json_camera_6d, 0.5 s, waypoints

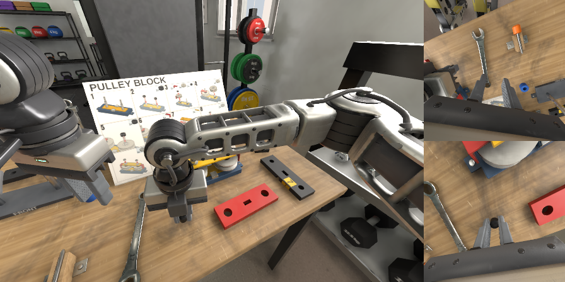R -67 173 357, 0 81 58, 98 -11 15, 17. L -209 97 274, 0 81 59, -99 -9 12, 32. Base. Head 0 36. Camera 380, 0 -81 -58
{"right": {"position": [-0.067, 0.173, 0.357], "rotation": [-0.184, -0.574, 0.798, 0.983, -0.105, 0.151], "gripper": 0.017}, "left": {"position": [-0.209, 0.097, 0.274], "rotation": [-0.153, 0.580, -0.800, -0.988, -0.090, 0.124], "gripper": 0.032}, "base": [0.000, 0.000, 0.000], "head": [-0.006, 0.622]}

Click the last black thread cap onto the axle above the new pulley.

{"right": {"position": [-0.050, 0.086, 0.327], "rotation": [-0.182, -0.573, 0.799, 0.983, -0.109, 0.146], "gripper": 0.000}, "left": {"position": [-0.209, 0.097, 0.274], "rotation": [-0.157, 0.575, -0.803, -0.988, -0.091, 0.129], "gripper": 0.032}, "base": [0.000, 0.000, 0.000], "head": [-0.004, 0.621]}
